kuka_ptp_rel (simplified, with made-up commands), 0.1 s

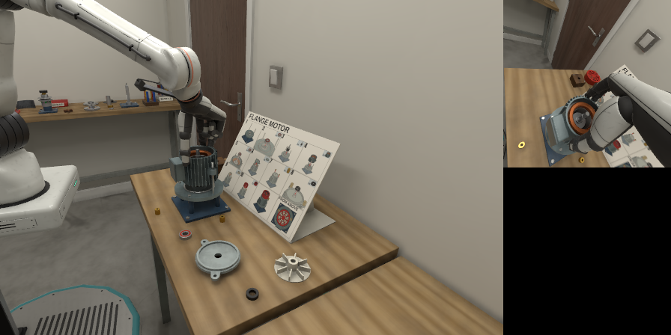R joints 23 13 105 23 75 -118, 572 -61 194, -4 6 -100, 59 81 3, 112, tips 22 2 177, 33 136 181, 8 135 178, -14 60 80, -31 60 73. Torso joints 504. Base. Camera 459 -889 512, 30 86 -41, 95 -32 3

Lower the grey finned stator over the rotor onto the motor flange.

PTP_REL {A1 0.04, A2 0.09, A3 0.19, A4 0.17, A5 -0.23, A6 -0.17}
GRIP(97.2)
